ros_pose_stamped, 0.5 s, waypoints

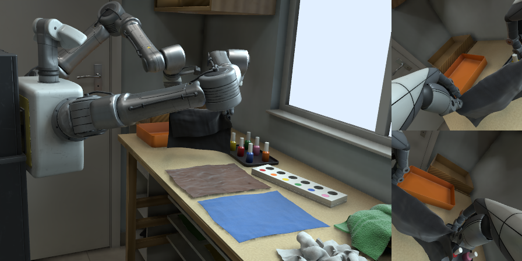R 661 -178 191, 0 0 -100, 56 83 0, 0, tips 19 50 133, 24 65 134, 6 57 138, -12 55 132. L 504 -71 192, 1 0 -100, -56 -83 0, 1, tips 20 -56 132, 25 -70 135, 7 -77 134, -11 -71 131. Base. Camera -382 -1351 517, 59 77 -25, 80 -60 5
right_pose: {position: {x: 0.6606, y: -0.1778, z: 0.1906}, orientation: {x: 0.291, y: 0.957, z: 0.002, w: 0.001}}
right_gripper: {position: 0.0000}
right_thumb: {thumb_x: 0.0186, thumb_y: 0.0502, thumb_z: 0.1333}
right_index: {index_x: 0.0244, index_y: 0.0652, index_z: 0.1342}
right_middle: {middle_x: 0.0063, middle_y: 0.0575, middle_z: 0.1385}
right_ring: {ring_x: -0.0115, ring_y: 0.0547, ring_z: 0.1317}
left_pose: {position: {x: 0.5036, y: -0.0713, z: 0.1922}, orientation: {x: -0.957, y: 0.291, z: -0.002, w: 0.002}}
left_gripper: {position: 0.0014}
left_thumb: {thumb_x: 0.0196, thumb_y: -0.0561, thumb_z: 0.1320}
left_index: {index_x: 0.0246, index_y: -0.0705, index_z: 0.1351}
left_middle: {middle_x: 0.0067, middle_y: -0.0769, middle_z: 0.1342}
left_ring: {ring_x: -0.0112, ring_y: -0.0713, ring_z: 0.1314}
base: {forward: 0.0000, left: 0.0000, turn_left: 0.000}

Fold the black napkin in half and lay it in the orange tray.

right_pose: {position: {x: 0.6604, y: -0.1781, z: 0.1907}, orientation: {x: 0.291, y: 0.957, z: 0.001, w: 0.001}}
right_thumb: {thumb_x: 0.0195, thumb_y: 0.0612, thumb_z: 0.1283}
right_index: {index_x: 0.0241, index_y: 0.0623, index_z: 0.1333}
right_middle: {middle_x: 0.0058, middle_y: 0.0473, middle_z: 0.1329}
left_pose: {position: {x: 0.5033, y: -0.0715, z: 0.1923}, orientation: {x: -0.957, y: 0.291, z: -0.002, w: 0.002}}
left_gripper: {position: 0.0000}
left_thumb: {thumb_x: 0.0196, thumb_y: -0.0629, thumb_z: 0.1289}
left_index: {index_x: 0.0236, index_y: -0.0654, index_z: 0.1337}
left_middle: {middle_x: 0.0067, middle_y: -0.0768, middle_z: 0.1343}
left_ring: {ring_x: -0.0112, ring_y: -0.0712, ring_z: 0.1314}
base: {forward: 0.0376, left: -0.0436, turn_left: 0.275}
